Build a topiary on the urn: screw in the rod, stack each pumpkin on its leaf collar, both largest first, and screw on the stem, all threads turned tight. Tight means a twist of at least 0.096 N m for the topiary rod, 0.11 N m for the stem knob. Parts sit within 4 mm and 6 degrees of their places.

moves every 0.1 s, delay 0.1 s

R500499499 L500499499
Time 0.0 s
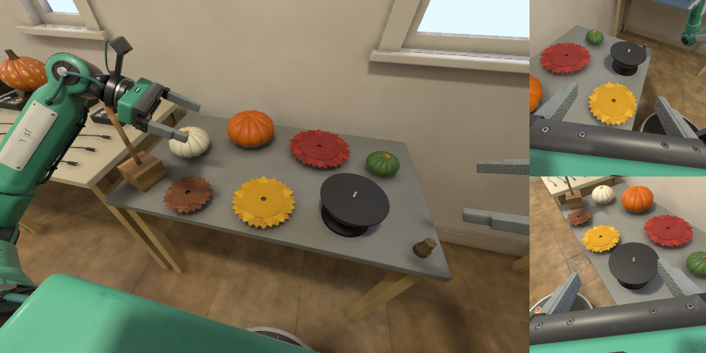C546 R582567308436550558564492577110e640619236 L460567356590544501501500400110e361596299

R500498499 L500498499
R500495499e500495500 L500494499e501496501
R500489499e499490500 L500489499e501490500
R500484498e499485500 L500484499e500484500
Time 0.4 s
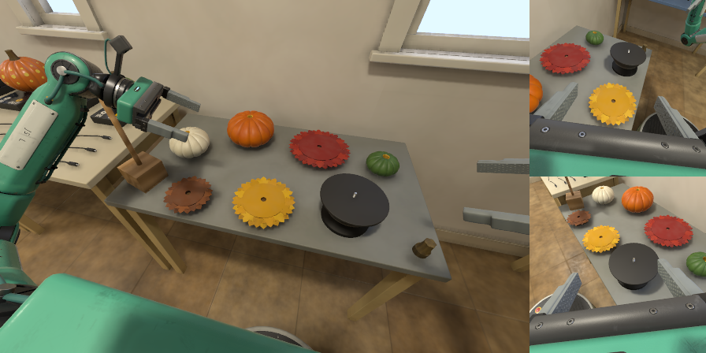C546 R582567308436550558564492577110e641620236 L460567356590544501501500400110e361596299

R500480498e500481500 L500480498e501481501
R500475499e502476502 L500475499e501478502
R500472499e503474503 L500472499e501477503
R500473499e502475503 L500473499e501477503
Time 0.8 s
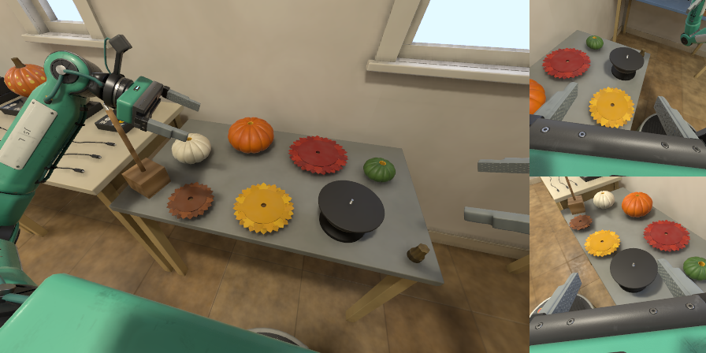C546 R582566308436550558564492577110e641620236 L460566357590544501501500400110e361597299

R500477499e500478501 L500477499e501479501
R500478499e499479500 L500478499e501479501
R500478499e499479500 L500478499e501479500
R500477499e500478500 L500477498e501478501
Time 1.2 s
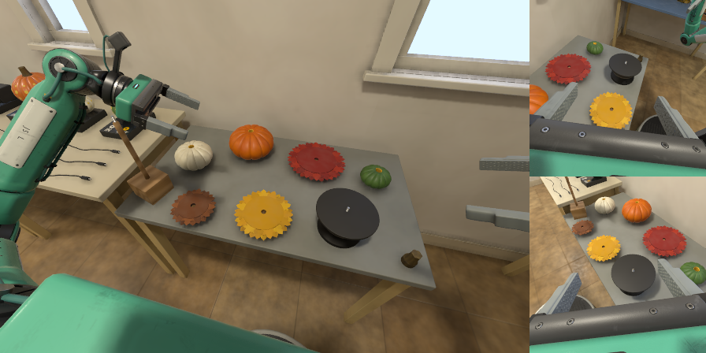C546 R582565308436550558564492577110e641619237 L460565357590544501501500400110e361596300

R500477499e500477500 L500476498e501478501
R500479498e499479499 L500478499e500479500
R500478498e499479500 L500478499e501478501
R500477499e500478501 L500477499e501478501
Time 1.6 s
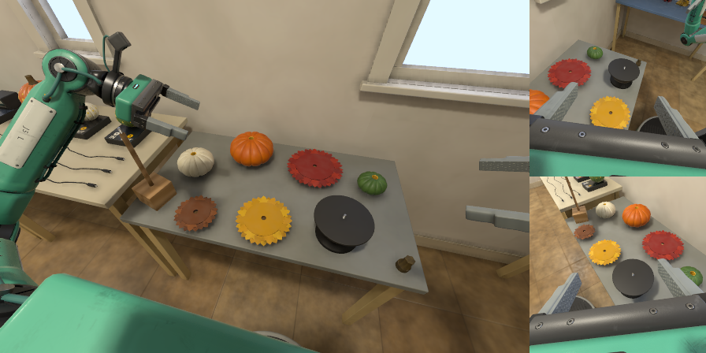C546 R582565308436550558564492577110e641619237 L460566356590544501501500400110e361596300

R500476499e500477501 L500476499e501478501
R500477499e500478500 L500477499e501478501
R500478499e499479500 L500478499e501479500
R500477499e499478500 L500477498e501478501
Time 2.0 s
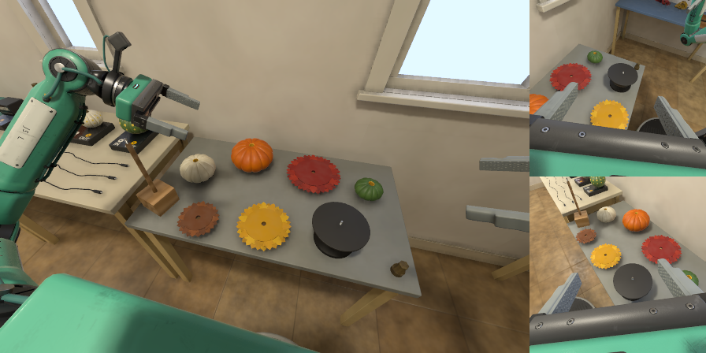C546 R582565308436550558564492577110e641619237 L460565356590544501501500400110e361596300

R500475499e500477501 L500475498e501477501
R500477498e500478500 L500476499e500478501
R500478498e500479500 L499478499e501479501
R500478499e500479500 L500478499e501479501
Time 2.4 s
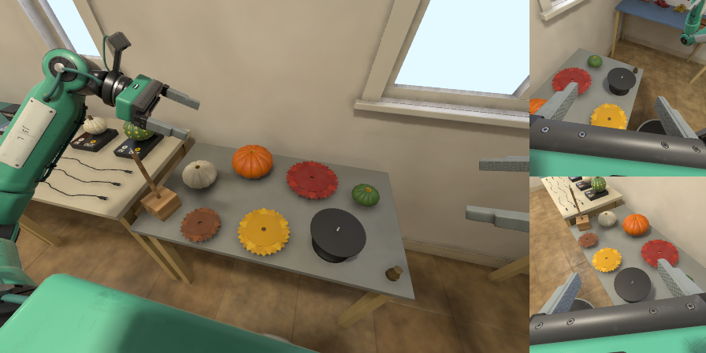C546 R582565308436550558564492577110e641619237 L460565356590544501501500400110e361596300

R500479499e499480500 L500479499e501479500
R500483499e497483498 L500482499e500480498
R500488498e496488497 L500488498e500486498
R500493498 L500493498
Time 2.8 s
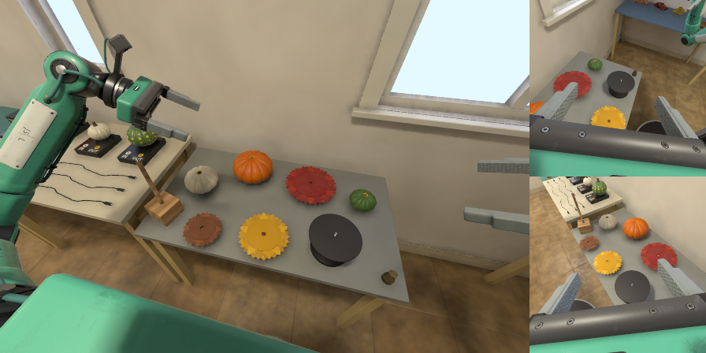C546 R582567308436550558564492577110e641620236 L460567356590544501501500400110e360596299

hold
hold
hold
hold
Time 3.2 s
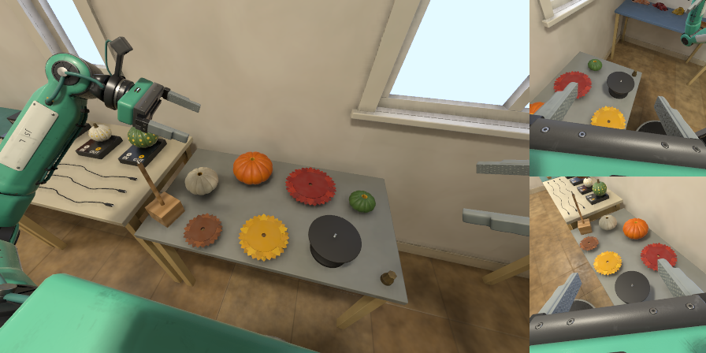C546 R582567308436550558564492577110e640619235 L460567356590544501501500400110e360596299

R501499498 L499499498
R506503498499501498500 L495502500497498502500
R511509497498502496500 L490506503494497505500
R516514495497503494500 L485510505491495508500
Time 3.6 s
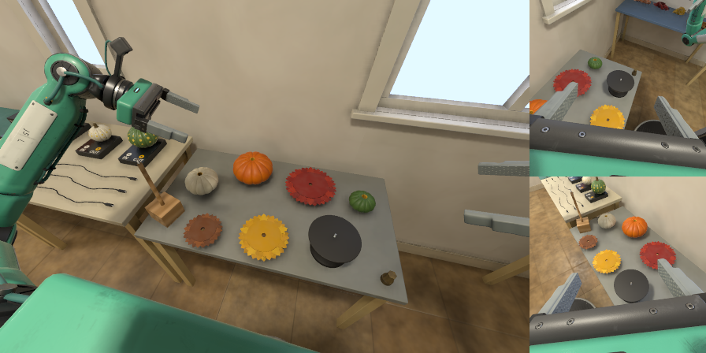C546 R584568308438552558564492576110e641619235 L459568357589546501502497400110e360595298

R521517494496503492500 L482513506489493509500
R524519494495503491500 L479515507488492510500
R525520494494504491500 L478516508487491511500
R525521494494504491500e510487470 L478515509488490511500
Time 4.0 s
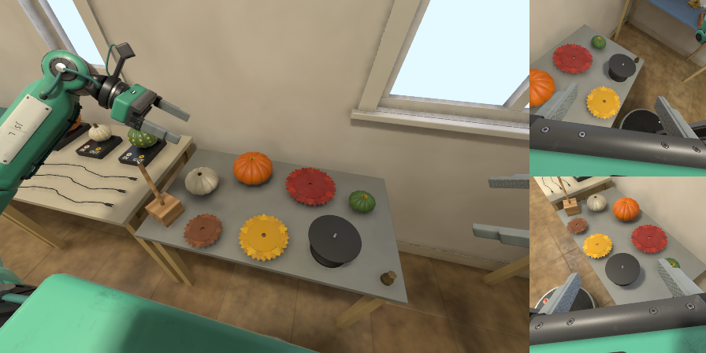C546 R593576306447562557567489574110e642618228 L451574360582558501513482402110e356589297

R525521493495504491500e511484467 L478515509488490511460
R525521492495504490500 L478515507489490511460
R525521493495504490500 L477515508489489511460
R525520494494504491500e507485475 L477515509489488511466
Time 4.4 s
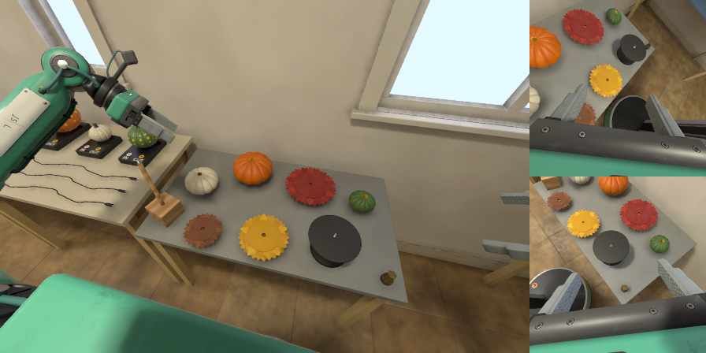C546 R603585304459573555569485571110e645614216 L442581364572570501531469410073e354583296

R525520494494504491500e508481472 L477516509490488511500
R526520493495504490500e505486478 L477516508490488511500
R525520493495504490500e500496486 L477515507491488511500
R526520493495504491500e499497488 L477515508491487511500
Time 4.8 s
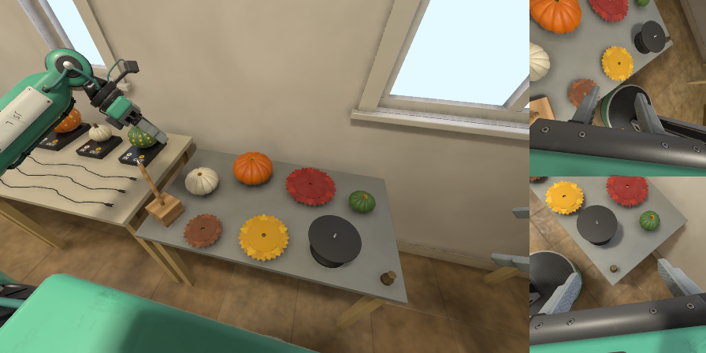C546 R614594302473582551571481568110e647609206 L432588368560580500551463422050e353580296

R526520494495504491500e499497488 L477514509492486511500
R526521493494504491500e500497489 L477516508492486512500
R525520493494504490500e501494489 L477514508493486512500
R525519493495504490500e505483483 L478514508494486511500
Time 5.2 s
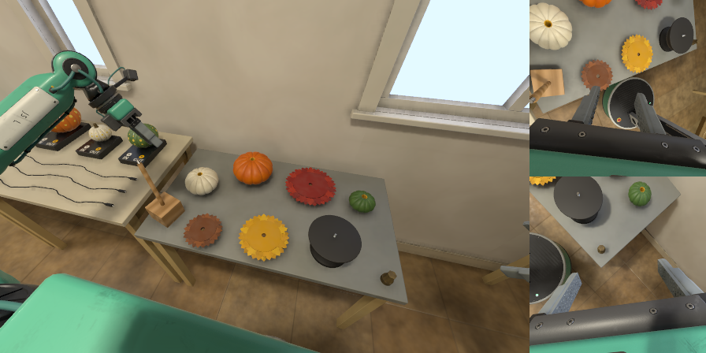C546 R625603299486588545572478566110e646609201 L423595372546589500571464439050e353578296

R526519493495504490500e506480481 L477515509494486511500
R526519492495504491500e503486487 L477515508495486511500
R525520493495504491500 L477514508495485511500
R525520493495504491500 L477514508496485511500
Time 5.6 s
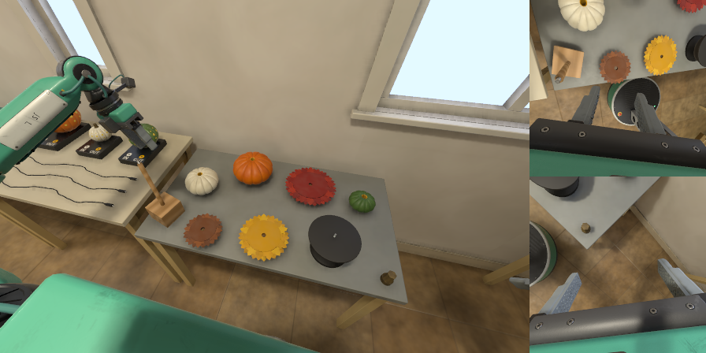C546 R636612297501592539572473564110e647603194 L413602376531595500586472458050e354578298

R525519493495505490500 L477514509497485511500
R526518493494505491500 L476514508497484511500
R526518493494504491500 L477513508497484511500
R524518493495503491500 L478513508498485511500
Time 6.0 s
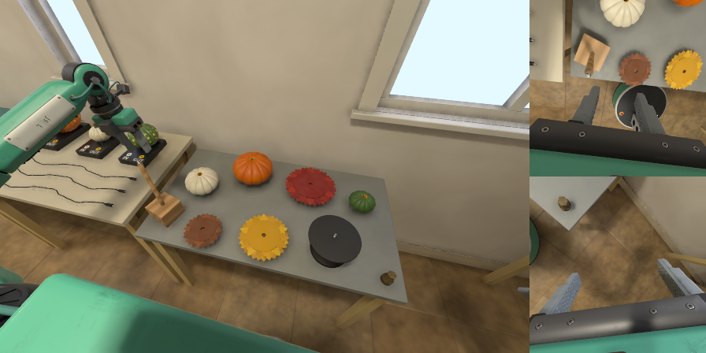C546 R646620294516594530572468562110e647601191 L403608380516599500597485480050e355579299

R523517493496504491500 L480512508499486510500
R519514493496503493500 L482510506500488509500
R514510495497502495500 L486507504500492507500
R508505497499501497500 L492504501500495504500
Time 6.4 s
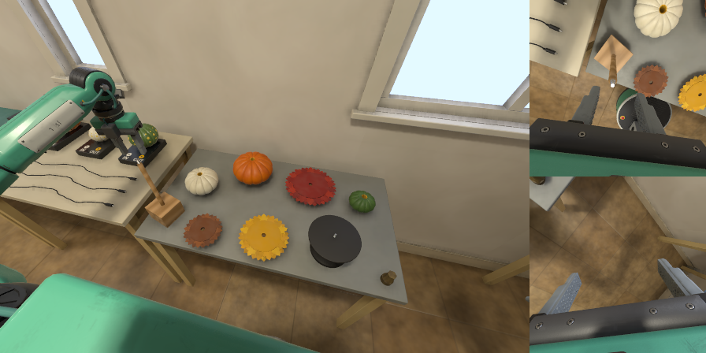C546 R655627292527593523571464561110e648599189 L395613383502600500600498499050e356580301

hold
hold
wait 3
L500498498
R500499498
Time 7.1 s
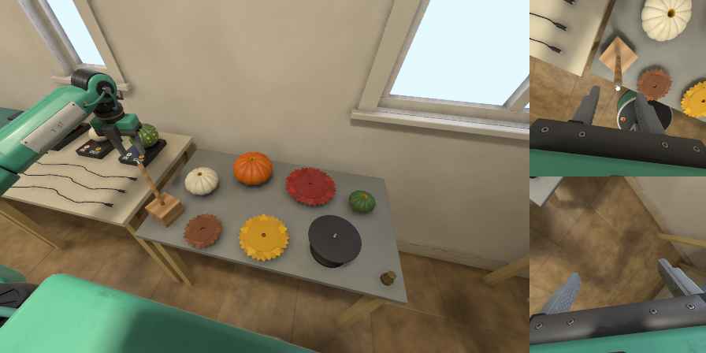C546 R657628291529593523571463560110e648599189 L394614384500600500600500502050e356580301

hold
hold
hold
L500507500
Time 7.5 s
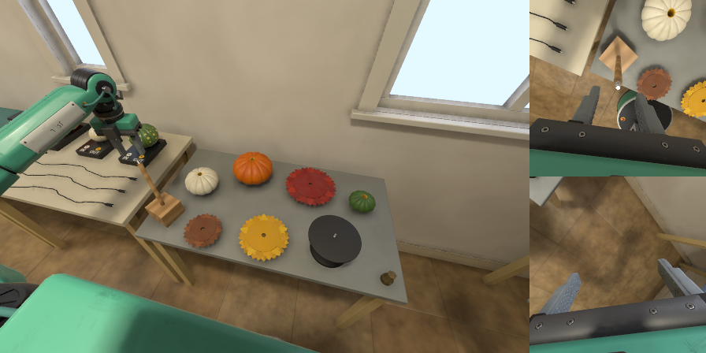C546 R657628291529593523571463560110e648599189 L394613383500600500600500502050e356580301

L500517500500500499500
L500529500
R499499499 L499537500500500500480
L500539499
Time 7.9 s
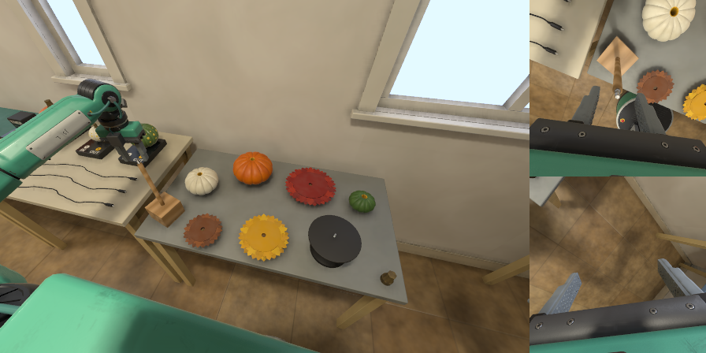C546 R657628291529593523571463560110e648599189 L394622384500600500600500502050e356581300

L500536499
L500525499
L500514499
L500505499
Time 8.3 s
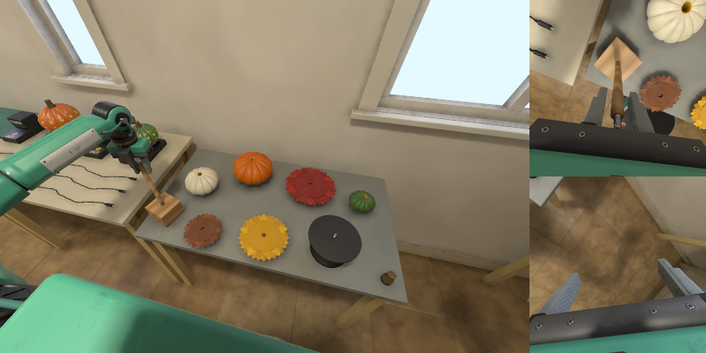C546 R656628291529593523571463560110e648599189 L394636384500600499600500502030e356585299

hold
hold
L500499499501500500482
hold
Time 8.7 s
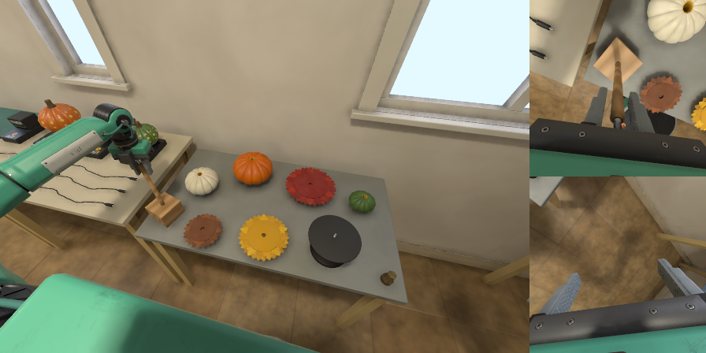C546 R656628291529593523571463560110e648599189 L394637384500600500600500502030e356585299

hold
L500498499500500500495
L500497499
L500492499
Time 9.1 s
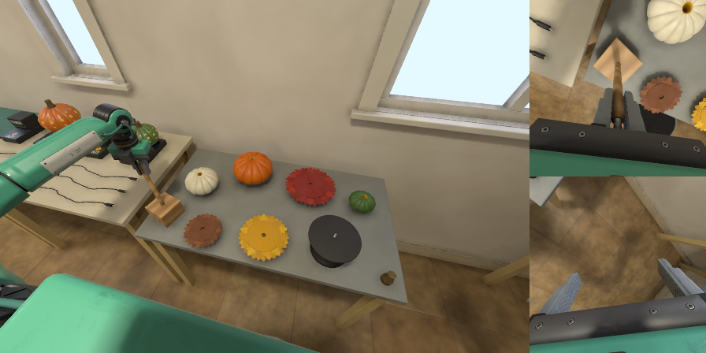C546 R656628291529593523571463560110e648599189 L394637384500600500600500502015e356585298

L500485499
L500476499
L500469499
L500464499
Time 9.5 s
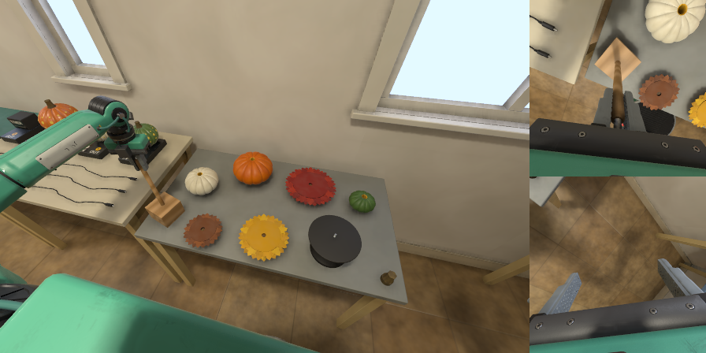C546 R656628291529593523571463560110e648599189 L394630384500600500600500502015e356583299

L500462498
L500458498
L499457498
L499471499
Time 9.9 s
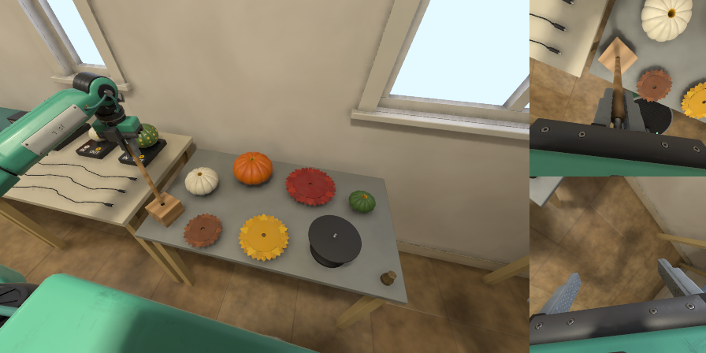C546 R656628291529593523571463560110e648599189 L394613384500600500600500502015e356580301

L500489499
hold
hold
L511499494500499500500
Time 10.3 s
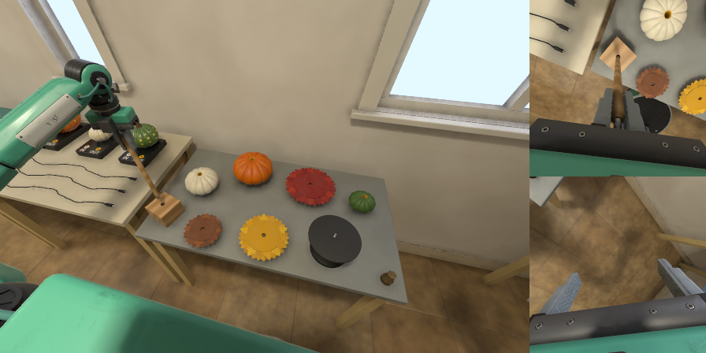C546 R656628291529593523571463560110e648599189 L394608384500600500600500502015e357579302

L523497489500497500500e501499502
L537495483500495500500e502498504
L545493479500494500500e504495508
L550494477500494499500e506498510
